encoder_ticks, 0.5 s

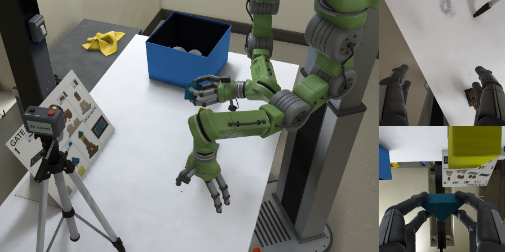R joints -70 -32 32 101 50 137 120, 368 -98 286, 79 -56 -25, 58 82 0, 52, tips 19 -34 146, 18 34 146, -18 21 146, -18 -22 146. L joints 16 -16 77 52 121 147 -133, 479 312 250, 0 0 -100, 54 -84 0, 126, tips 18 74 147, 18 -74 147, -18 -74 147, -18 74 147. Torso joints 786. Base. Camera 786 1124 1297, -23 -70 -67, -95 30 1
1254,1688,2415,3202,2615,3607,3413,52,19,-34,146,18,34,146,-18,21,146,-18,-22,146,2232,1867,2918,2637,3423,3720,534,126,18,74,147,18,-74,147,-18,-74,147,-18,74,147,786,0,0,2048

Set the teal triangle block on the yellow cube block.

1148,1833,2351,2947,2360,3783,3408,52,18,-34,146,18,34,146,-18,8,141,-18,-8,141,2232,1865,2919,2638,3423,3721,533,126,18,74,147,18,-74,147,-18,-74,147,-18,74,147,786,0,0,2048
